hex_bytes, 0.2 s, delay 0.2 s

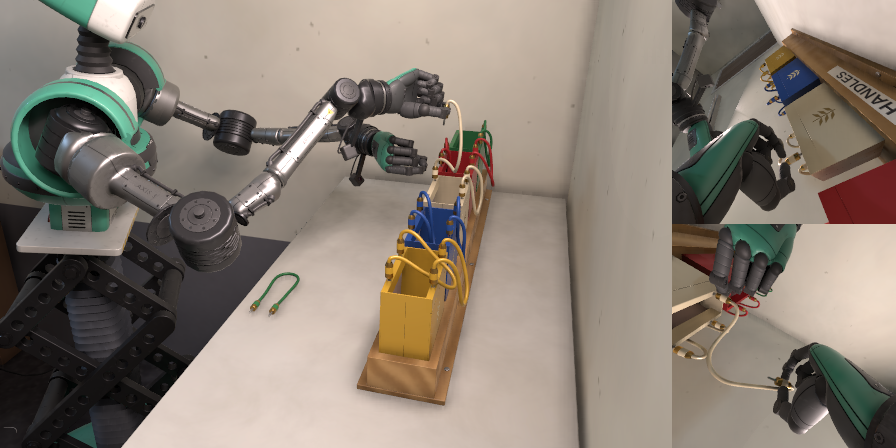R 211 298 1135, 97 14 -17, 18 -6 98, 0, tips 18 35 106, 21 56 107, 7 45 63, -10 43 56, -22 42 51. L 188 444 1232, 95 8 -29, 28 6 96, 2, tips 17 -34 105, 19 -57 108, 7 -45 62, -10 -43 56, -22 -42 51. Base. Camera 641, 0 42 91, 100 1 0

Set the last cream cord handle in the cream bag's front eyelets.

97D7F17E180A7C684EFFF8118038008008008008008008008008008008008008007D78B778D800800800E418007F67F18008008008007F882780080E8147FF80D812800800800
